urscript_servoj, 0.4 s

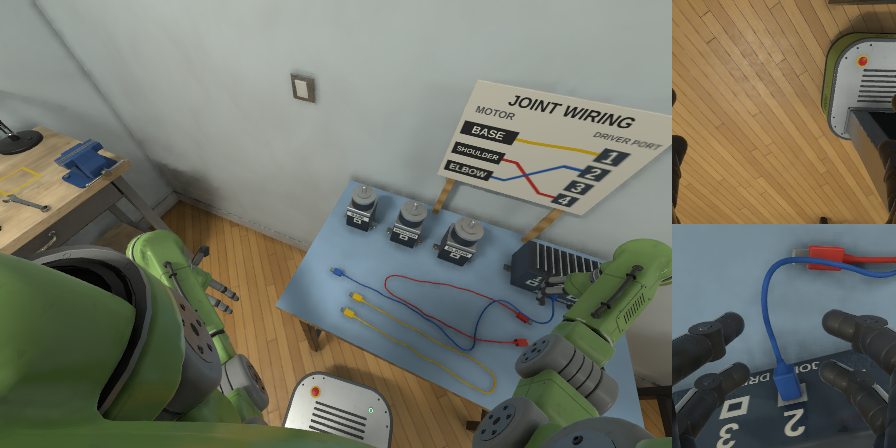R joints 37 15 42 46 46 -128 -57, 491 -505 81, 1 0 -100, 40 92 1, 47, tips 18 -31 146, 18 31 146, -18 31 146, -18 -32 146. L joints 54 -48 77 78 51 -136 88, 254 430 86, 0 0 -100, 0 -100 0, 126, tips 18 74 147, 18 -74 147, -18 -74 147, -18 74 147. Torso joints 788. Base. Camera 103 18 776, 57 16 -81, 26 -96 0
servoj([0.6469, 0.2614, 0.7297, 0.8057, 0.8105, -2.2401, -0.9988]) # right
rq_move(161) # right
set_thumb([0.018, -0.031, 0.146]) # right
set_index([0.018, 0.031, 0.146]) # right
set_middle([-0.018, 0.031, 0.146]) # right
set_ring([-0.018, -0.032, 0.146]) # right
servoj([0.9351, -0.8424, 1.3498, 1.3596, 0.8948, -2.3789, 1.5305]) # left
rq_move(0) # left
set_thumb([0.018, 0.074, 0.147]) # left
set_index([0.018, -0.074, 0.147]) # left
set_middle([-0.018, -0.074, 0.147]) # left
set_ring([-0.018, 0.074, 0.147]) # left
set_torso([0.788])
set_base([0.000, 0.000, 0.0000])

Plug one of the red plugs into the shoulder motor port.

servoj([0.6296, 0.0775, 0.9216, 0.8126, 0.8204, -2.2618, -0.4440]) # right
rq_move(160) # right
set_thumb([0.018, -0.032, 0.146]) # right
set_index([0.018, 0.031, 0.147]) # right
set_ring([-0.018, -0.031, 0.146]) # right
servoj([0.9346, -0.8413, 1.3498, 1.3580, 0.8951, -2.3789, 1.5311]) # left
set_base([0.000, 0.000, 0.0001])
